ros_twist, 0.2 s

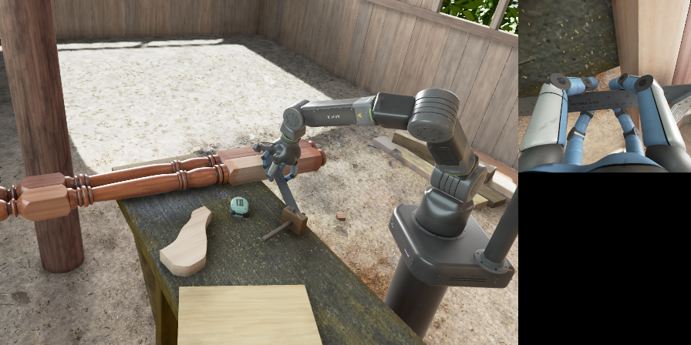R 517 -167 876, 12 -26 -96, -56 -82 15, 28, tips 0 -25 144, 21 -1 143, -1 20 143, -22 1 143. Camera 725 1014 1592, -11 -85 -51, -99 6 12

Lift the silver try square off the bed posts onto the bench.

twist: {linear: {x: 0.005, y: -0.004, z: -0.014}, angular: {x: 0.00, y: 0.00, z: 0.00}}
gripper: {position: 0.073}
thumb: {thumb_x: 0.000, thumb_y: -0.064, thumb_z: 0.003}
index: {index_x: 0.116, index_y: 0.000, index_z: 0.001}
middle: {middle_x: 0.005, middle_y: 0.071, middle_z: 0.005}
ring: {ring_x: -0.115, ring_y: -0.002, ring_z: 0.000}
